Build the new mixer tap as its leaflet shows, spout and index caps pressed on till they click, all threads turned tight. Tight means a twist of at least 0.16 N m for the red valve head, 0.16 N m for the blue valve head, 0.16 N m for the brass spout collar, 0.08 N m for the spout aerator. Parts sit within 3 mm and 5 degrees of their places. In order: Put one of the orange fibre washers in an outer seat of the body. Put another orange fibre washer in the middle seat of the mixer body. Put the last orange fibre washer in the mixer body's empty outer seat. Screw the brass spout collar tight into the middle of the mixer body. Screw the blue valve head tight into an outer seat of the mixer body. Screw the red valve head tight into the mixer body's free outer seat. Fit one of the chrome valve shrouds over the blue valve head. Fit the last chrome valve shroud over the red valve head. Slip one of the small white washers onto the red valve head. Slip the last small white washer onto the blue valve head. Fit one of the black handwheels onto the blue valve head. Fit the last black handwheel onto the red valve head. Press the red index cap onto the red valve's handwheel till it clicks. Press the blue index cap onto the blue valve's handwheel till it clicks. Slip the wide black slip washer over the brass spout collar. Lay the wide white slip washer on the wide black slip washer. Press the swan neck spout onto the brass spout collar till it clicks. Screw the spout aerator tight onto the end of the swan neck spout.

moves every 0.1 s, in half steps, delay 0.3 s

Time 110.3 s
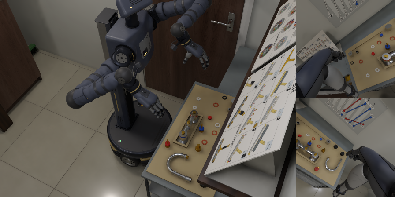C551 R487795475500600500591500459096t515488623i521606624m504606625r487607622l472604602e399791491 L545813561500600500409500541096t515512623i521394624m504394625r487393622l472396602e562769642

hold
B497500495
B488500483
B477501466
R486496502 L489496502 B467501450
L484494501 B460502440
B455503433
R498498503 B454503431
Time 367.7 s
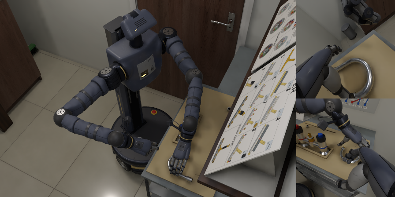C551 R481852463519587546593499463054t515512624i524581625m507581625r490540566l478539559e378817484 L518873449501600495545504589096t515533610i521375611m504374612r487373608l470378587e543827550

L507520504500502500500
L510540506501504499500
L509546505
L501540501
L497524500
hold
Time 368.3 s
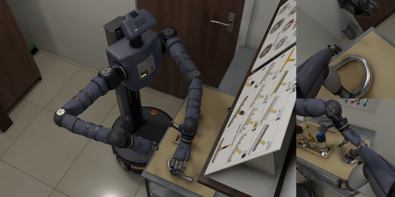C551 R481852463519587546593499463054t515512624i524581625m507581625r490540566l478539559e378817484 L519878450502600495546503589096t515533610i521375611m504374612r487373608l470378587e544830551

hold
Lt500497502i500503503m500504503r500503503l501502502
Lt500494504i500504504m500505504r500504504l501502503
Li500504504m500505504r500504504
Li500506504m500505504r500505504l501503503
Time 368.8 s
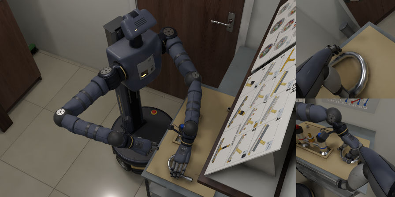C551 R481852463519587546593499463054t515512624i524581625m507581625r490540566l478539559e378817484 L519883450502600495547503588096t515532611i521375611m504375612r487374608l470378587e543832551

Lt500502499i500507504m500505503r500506504l501505505
Lt500504497i500506504m500505503r500506504l501505505
Li500504503m500505503r500506504l500505505
L501500501i500504503m500504503r500505503l500505504
Li500506503m500504503r500505503l500505504
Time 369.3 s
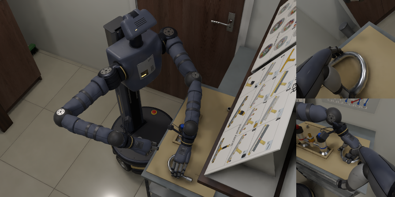C551 R481852463519587546593499463054t515512624i524581625m507581625r490540566l478539559e378817484 L519882450502600495547503588096t515529613i521383617m504382618r487382615l472385594e543832551

Li500506503m500505503r500505503l500508505
Li500501500m500505503r500505503l500508505
Lm500505503r500505503l500506503
Lm500505502r501500500l500501501
Lt500494504i500504502m500503500r500502501l500498499
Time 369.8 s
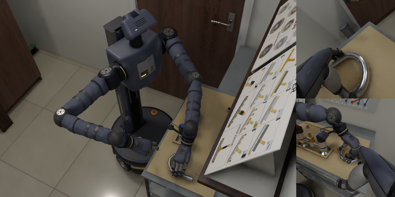C551 R481852463519587546593499463054t515512624i524581625m507581625r490540566l478539559e378817484 L519882450502600495547504588096t515532610i521388621m504389623r487389620l472397603e543832551

Lt500486508i500509504m500505500r500504501
Lt500479511i500513505m500508501r500505502
Lm500508501r500506502
Lt498487505i499515504m500511502r501508502
Lt497488504r501510503
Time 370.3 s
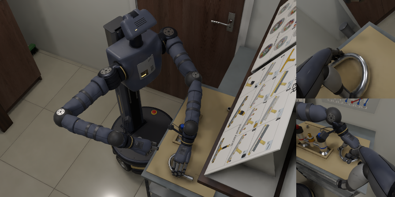C551 R481852463519587546593499463054t515512624i524581625m507581625r490540566l478539559e378817484 L520882450502600495547503588096t517525617i521388621m504388623r487388620l472397603e543832551

Lt497489504m501512502
Lt497489503i500515504
L499498499
L499478499t496490503
L499450499499500501500e510470501
L502422507500498506500t493492502i500516505m501513502r501510503e523452507
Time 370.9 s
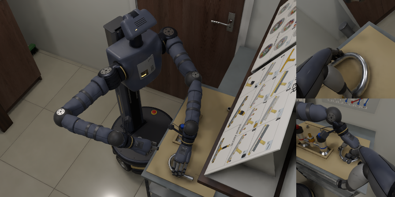C551 R481852463519587546593499463054t515512624i524581625m507581625r490540566l478539559e378817484 L520882450502600496547503588096t517525617i521388621m504388623r487388620l472397603e543832551

L504406520501496511500e539444513
L509404532504494520500t492493502r501511503e551452527
L514410542506490529500e559470530
L517416553508488536500e568490541
L519422563508486542500
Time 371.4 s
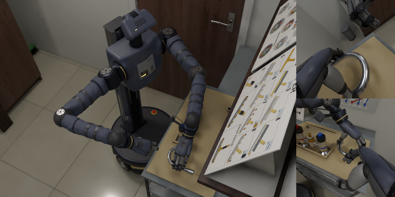C551 R481852463519587546593499463054t515512624i524581625m507581625r490540566l478539559e378817484 L520862454494600496544506590096t517525617i521388621m504388623r487388620l472397603e551821554

L520430571510486546500
L523438576512484550500
L523448579510484555500
L524454582512484556500t494493501i499517504m501514502r501512503
L524462585512486556500e556544584
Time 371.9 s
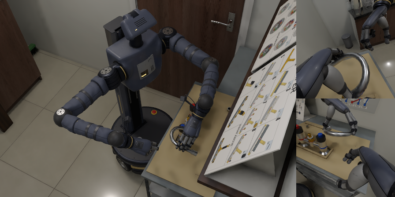C551 R481852463519587546593499463054t515512624i524581625m507581625r490540566l478539559e378817484 L524842471456590501528513595096t516525617i522389621m504388623r488388620l472397603e571822569

L522468584511486557500
L522474584509486559500
L522478584511488557500
L521484582511488557500t495494502r502512503
L518490582509488559500
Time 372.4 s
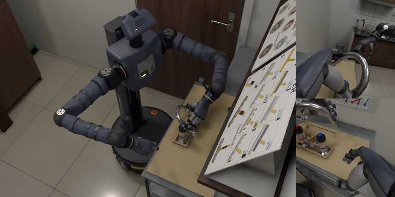C551 R481852463519587546593499463054t515512624i524581625m507581625r490540566l478539559e378817484 L528831494417556498506513599096t516524617i521388621m504388623r487388620l472397603e585835592

L518498582508490558500e501562602
L515508577507492552500
L509524553505494537500
L504536525503498518500
L502526507502500507500
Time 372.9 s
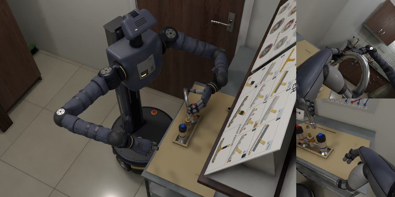C551 R482852463519587546593499463054t515512624i524581625m507581625r490540566l478539559e378817484 L533827515401508491491504600096t516526617i521389621m504389623r488389620l472397603e587852619

L500510500500500503500
hold
hold
L497504500501500496500
L496510499502500494500
